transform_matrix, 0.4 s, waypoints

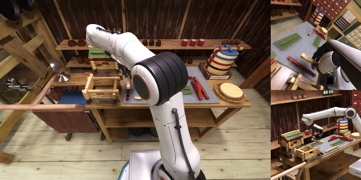R 578 195 161, 1 -1 -100, 2 -100 1, 12, tips 21 50 176, 33 83 178, 8 84 178, -15 60 79, -31 59 72. Base. Camera 20 157 634, 67 -1 -74, -1 -100 0
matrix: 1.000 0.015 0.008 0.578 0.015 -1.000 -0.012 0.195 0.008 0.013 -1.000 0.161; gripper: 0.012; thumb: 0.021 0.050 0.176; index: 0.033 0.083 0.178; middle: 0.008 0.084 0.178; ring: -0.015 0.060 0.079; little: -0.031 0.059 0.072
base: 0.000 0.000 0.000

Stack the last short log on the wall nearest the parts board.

matrix: 1.000 0.017 0.002 0.558 0.017 -1.000 -0.003 0.275 0.002 0.003 -1.000 0.163; gripper: 0.000; thumb: 0.022 0.068 0.170; index: 0.032 0.074 0.175; middle: 0.008 0.075 0.174; ring: -0.014 0.060 0.079; little: -0.030 0.058 0.073
